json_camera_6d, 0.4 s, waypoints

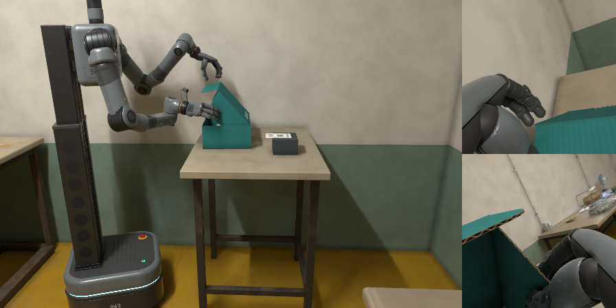R -67 -193 1695, 92 26 29, 29 6 -96, 0, tips 17 37 124, 24 54 124, 6 52 123, -13 57 120. L -94 -401 1897, 20 96 20, -89 27 -38, 54, tips 17 -11 123, 27 -82 125, 6 -82 124, -16 -82 121. Base. Camera 1318, -1 -95 -31
{"right": {"position": [-0.067, -0.193, 1.695], "rotation": [0.265, -0.964, 0.025, 0.290, 0.055, -0.955], "gripper": 0.000, "thumb": [0.017, 0.037, 0.124], "index": [0.024, 0.054, 0.124], "middle": [0.006, 0.052, 0.123], "ring": [-0.013, 0.057, 0.120]}, "left": {"position": [-0.094, -0.401, 1.897], "rotation": [0.415, 0.105, -0.904, -0.887, 0.269, -0.376], "gripper": 0.054, "thumb": [0.017, -0.011, 0.123], "index": [0.027, -0.082, 0.125], "middle": [0.006, -0.082, 0.124], "ring": [-0.016, -0.082, 0.121]}, "base": [0.000, 0.000, 0.000]}

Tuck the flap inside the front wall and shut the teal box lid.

{"right": {"position": [-0.067, -0.192, 1.695], "rotation": [0.265, -0.964, 0.027, 0.292, 0.053, -0.955], "gripper": 0.000, "thumb": [0.017, 0.045, 0.121], "index": [0.023, 0.047, 0.122], "middle": [0.006, 0.052, 0.123], "ring": [-0.014, 0.057, 0.120]}, "left": {"position": [-0.078, -0.399, 1.872], "rotation": [0.177, 0.221, -0.959, -0.983, 0.083, -0.162], "gripper": 0.061, "thumb": [0.017, -0.008, 0.123], "index": [0.027, -0.086, 0.125], "middle": [0.006, -0.086, 0.124], "ring": [-0.016, -0.086, 0.121]}, "base": [0.000, 0.000, 0.000]}
